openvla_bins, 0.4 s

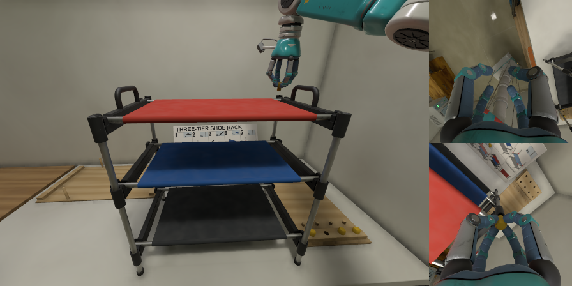R 219 -195 533, 0 88 48, 100 -3 5, 12, tips 0 -14 121, 15 0 122, 0 12 121, -11 0 121. L -353 -14 16, -17 94 31, -44 -35 83, 40, tips 0 27 123, 27 0 123, 0 -27 123, -26 0 123. Base. Head -26 23. Camera 497, 0 -92 -39

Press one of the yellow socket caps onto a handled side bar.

130 134 128 128 128 128 0 128 128 128 128 128 128 128 128 129 128 128 129 128 128 128 128 128 128 82 128 128 128 128 128 128 128 128 128 128 128 128 128 128 128 128 128
